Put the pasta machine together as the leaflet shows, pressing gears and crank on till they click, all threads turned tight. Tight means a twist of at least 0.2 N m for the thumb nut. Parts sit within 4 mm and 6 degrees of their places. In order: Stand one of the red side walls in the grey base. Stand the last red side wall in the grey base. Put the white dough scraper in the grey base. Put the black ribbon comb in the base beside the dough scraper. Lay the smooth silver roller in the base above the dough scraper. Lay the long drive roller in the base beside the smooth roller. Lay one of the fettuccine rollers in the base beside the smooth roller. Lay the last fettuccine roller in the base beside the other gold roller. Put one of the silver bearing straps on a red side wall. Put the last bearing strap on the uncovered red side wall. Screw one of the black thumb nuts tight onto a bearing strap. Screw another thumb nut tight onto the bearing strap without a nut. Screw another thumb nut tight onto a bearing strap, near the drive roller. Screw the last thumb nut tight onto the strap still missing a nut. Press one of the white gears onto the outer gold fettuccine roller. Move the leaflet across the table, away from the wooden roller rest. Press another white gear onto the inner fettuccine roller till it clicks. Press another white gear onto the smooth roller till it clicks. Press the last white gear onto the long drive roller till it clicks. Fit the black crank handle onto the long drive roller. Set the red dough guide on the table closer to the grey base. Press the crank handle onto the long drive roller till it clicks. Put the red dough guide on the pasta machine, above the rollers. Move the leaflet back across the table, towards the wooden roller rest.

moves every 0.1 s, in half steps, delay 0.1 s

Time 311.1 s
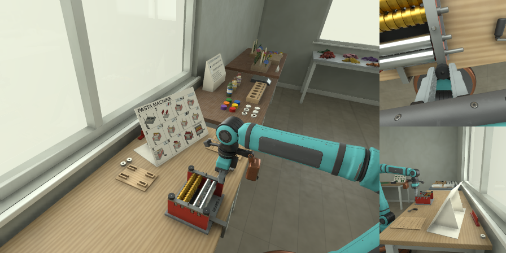C532 R541659408500600499538501592023

hold
R501498498502482501511
R501498498502462501500
R501498498502426501500
R501498498500398500500
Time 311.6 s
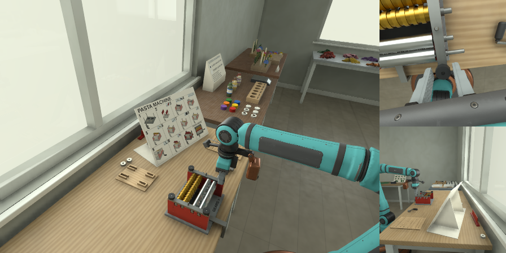C532 R541660408500600500530500595034

R501498498500378500500
R502498499500374500500
R502498499500374500500
R502498499500374500500
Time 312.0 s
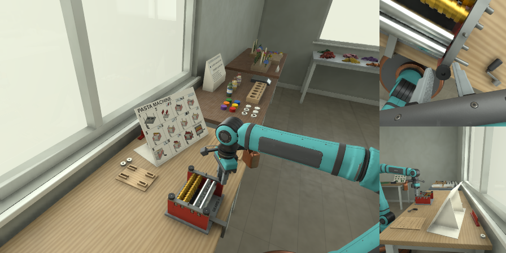C532 R541660408500600500464500593034

R502498501502372501500
R502498501502372501500
R502498499502372501500
R501498498500374500500
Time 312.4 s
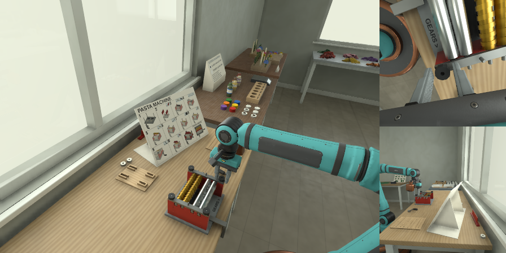C532 R541660408500600500409500540034

R501498498500374500500
R502498499500374500500
R502498499500372500500
R502498499500372500500
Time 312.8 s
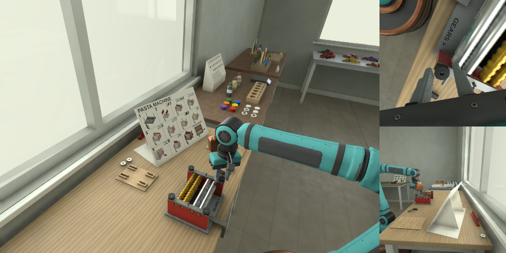C532 R541660408500600500407500464034

R502498501500372500500
R502498501499374502500
R502498499499374502500
R502498499500374500500
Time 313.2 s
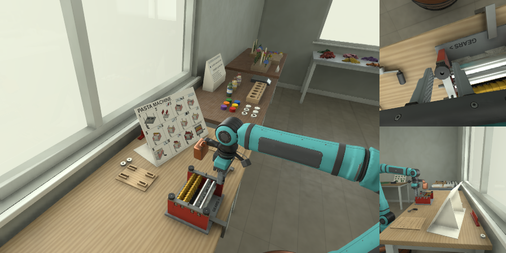C532 R541660408500600500459500409034

R501498498500372500500
R500498500500372500500
R500498500498372499500
R502498499498374499500
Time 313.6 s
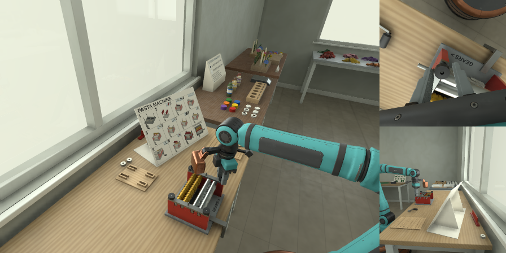C532 R541660408500600500536500407034

R502498499500374500500
R502498499500372500500
R502498499500372500500
R500498500501372498500
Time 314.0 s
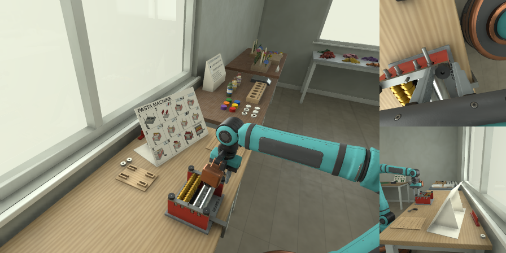C532 R541660408500600500591500459034

R500498500500374500500
R502498499500380500500
R502498499500416500500
R502498499500456500466
